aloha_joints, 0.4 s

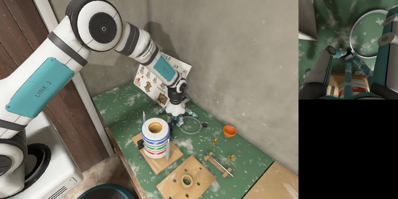R joints 7 51 90 -3 37 139, 646 -83 26, 2 -4 -100, -81 -59 1, 25, tips 0 -21 146, 113 -37 129, 12 17 147, -12 16 146, -112 -37 130. Torso joints 733. Base. Camera 207 -376 645, 50 56 -66, 71 -70 -6
[0.127, 0.896, 1.570, -0.057, 0.648, 2.431, 0.16, 0.000, -0.021, 0.146, 0.113, -0.037, 0.129, 0.012, 0.017, 0.147, -0.012, 0.016, 0.146, -0.112, -0.037, 0.130, 0.733, 0.000, 0.000, 0.000]

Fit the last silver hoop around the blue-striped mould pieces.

[0.127, 0.907, 1.569, -0.058, 0.637, 2.431, 0.15, 0.000, -0.019, 0.146, 0.113, -0.037, 0.129, 0.011, 0.015, 0.147, -0.011, 0.015, 0.147, -0.113, -0.037, 0.129, 0.733, 0.000, 0.000, 0.000]
